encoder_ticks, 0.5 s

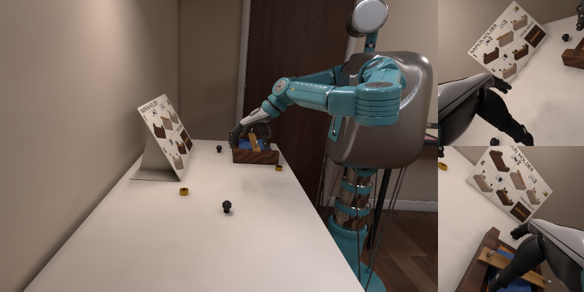R joints 78 3 -87 99 36 -99 90, 451 59 134, 0 -4 -100, 100 -2 0, 96, tips 15 -12 123, 24 106 124, 6 106 126. L joints 56 76 -58 127 50 -66 54, 449 325 153, 0 0 -100, -100 1 0, 96, tips 15 12 123, 24 -106 124, 7 -106 125. Torso joints 345. Base. Camera 342 1241 436, 22 -93 -30, -97 -24 4
2937,2080,1058,3174,2459,919,3077,96,15,-12,123,24,106,124,6,106,126,2689,2913,1384,3489,2616,1295,2662,96,15,12,123,24,-106,124,7,-106,125,345,0,0,2048

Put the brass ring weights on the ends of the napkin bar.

2938,2076,1057,3170,2459,919,3077,96,15,-12,123,24,106,125,6,106,126,2688,2916,1383,3488,2617,1300,2661,96,15,12,124,24,-106,125,6,-106,125,345,-2,20,2024
